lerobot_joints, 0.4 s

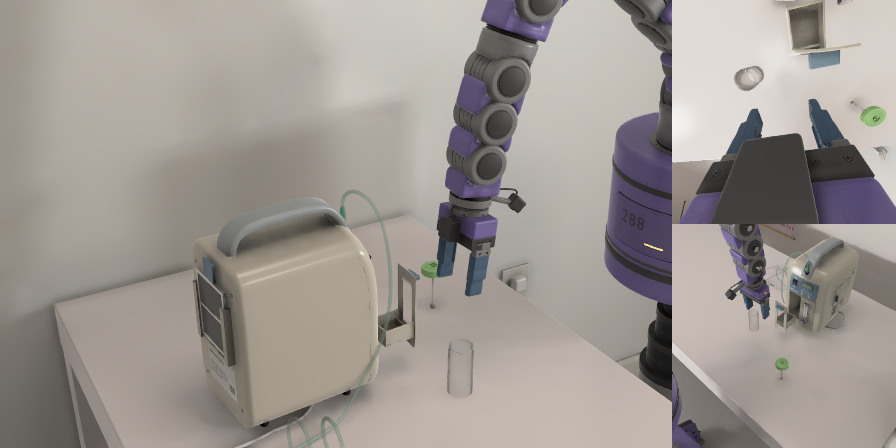R joints 9 15 1 28 0 5 -9, 521 -74 922, 13 0 -99, -2 -100 0, 68. Torso joints 174. Base. Camera 1419 1035 1708, -46 -77 -43, -85 53 -3
{"j1.pos": 8.7, "j2.pos": 15.4, "j3.pos": 0.6, "j4.pos": 28.1, "j5.pos": 0.3, "j6.pos": 4.6, "j7.pos": -9.0, "grip.pos": 72, "t1.pos": 173.5, "forward.pos": 0.0, "left.pos": 0.0, "turn_left.pos": 0.0}

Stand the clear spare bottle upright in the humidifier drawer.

{"j1.pos": 2.5, "j2.pos": 18.2, "j3.pos": -0.5, "j4.pos": 26.0, "j5.pos": 4.2, "j6.pos": 3.9, "j7.pos": -4.5, "grip.pos": 72, "t1.pos": 173.6, "forward.pos": 0.0, "left.pos": 0.0, "turn_left.pos": 0.0}
